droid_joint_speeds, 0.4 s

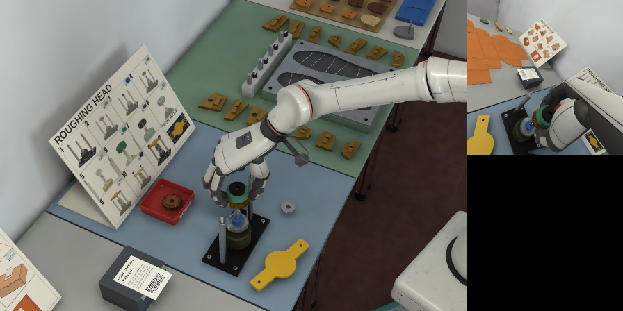R joints -24 9 110 23 37 -59, 557 312 183, -1 1 -100, 63 77 0, 48, tips 21 33 176, 34 103 178, 9 102 178, -15 60 80, -31 59 72. Torso joints 472. Base. Camera -92 1006 1350, 47 -49 -73, -72 -69 0

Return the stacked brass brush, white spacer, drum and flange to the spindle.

[0.00, 0.03, 0.02, 0.06, -0.03, -0.05, 0.76, 0.000, 0.000, 0.000, 0.000, 0.000, 0.000, 0.000, 0.000, 0.000, 0.000, 0.000, 0.000, 0.000, 0.000, 0.000, 0.000, 0.000, 0.000, 0.000]
